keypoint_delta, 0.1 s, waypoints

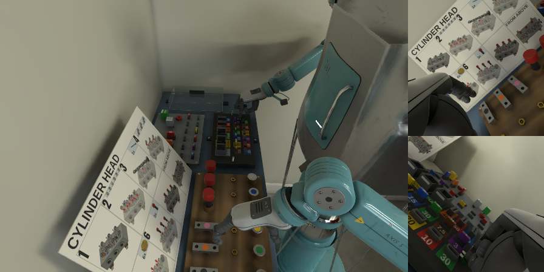R 154 618 874, -33 94 -2, -94 -33 -6, 0, tips 21 44 80, 17 48 125, 6 44 74. L 90 500 266, 3 100 0, 100 -3 -8, 96, tips 15 12 123, 21 -106 124, 4 -106 125. Base. Camera 647, 0 64 77, 100 0 0

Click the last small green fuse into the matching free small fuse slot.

R499500501500500499500500499t500500500i499505501m500500501 L500500500499500501499499501 B500499500
